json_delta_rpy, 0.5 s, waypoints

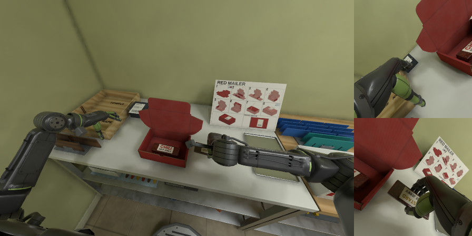R 444 -75 109, 13 -1 -99, 99 -5 13, 47, tips 14 15 124, 21 76 126, 4 76 125, -12 75 122, -27 72 109. L 451 419 152, 25 -8 -97, -92 29 -26, 96, tips 15 12 123, 21 -104 125, 4 -106 126, -13 -106 121, -28 -103 103. Base. Camera 105 17 580, 74 14 -66, 18 -98 0

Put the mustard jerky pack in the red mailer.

{"right": {"position": {"x": 17.3, "y": 204.2, "z": -3.5}, "rotation": {"roll": -0.4, "pitch": -1.2, "yaw": 0.1}, "grip": 0.33, "thumb": {"thumb_x": 1.3, "thumb_y": 23.0, "thumb_z": -4.1}, "index": {"index_x": 0.0, "index_y": -14.0, "index_z": -2.9}, "middle": {"middle_x": -0.3, "middle_y": -7.0, "middle_z": -2.3}, "ring": {"ring_x": -0.6, "ring_y": -2.2, "ring_z": -0.7}, "little": {"little_x": 0.0, "little_y": -0.2, "little_z": 0.0}}, "left": {"position": {"x": 0.0, "y": 0.3, "z": -0.2}, "rotation": {"roll": -0.1, "pitch": -0.1, "yaw": 0.0}, "thumb": {"thumb_x": 0.1, "thumb_y": -0.8, "thumb_z": 0.6}, "index": {"index_x": 0.0, "index_y": -1.4, "index_z": -0.2}, "middle": {"middle_x": 0.0, "middle_y": -0.2, "middle_z": 0.0}, "ring": {"ring_x": 0.1, "ring_y": 0.4, "ring_z": 0.2}, "little": {"little_x": -0.3, "little_y": -2.1, "little_z": -0.5}}}
